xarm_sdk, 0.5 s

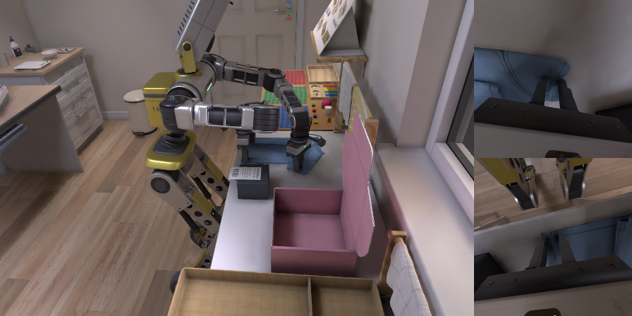R 236 0 14, 0 0 -100, -3 100 0, 23. L 455 -59 14, 0 0 -100, -49 -87 0, 23. Base. Camera 442 -1194 810, -17 82 -55, 99 16 -6
right.set_servo_cartesian([235.7, 0.0, 14.3, 179.9, 0.2, -178.5])
right.set_gripper_position(177)
left.set_servo_cartesian([455.1, -58.6, 14.4, 179.8, 0.0, -29.3])
left.set_gripper_position(177)
base.move(0.0, 0.0, 0.0)

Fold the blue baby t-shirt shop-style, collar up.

right.set_servo_cartesian([235.9, 6.6, 10.7, 180.0, -0.2, -178.5])
right.set_gripper_position(98)
left.set_servo_cartesian([458.7, -51.8, 9.4, 180.0, 0.2, -29.4])
left.set_gripper_position(99)
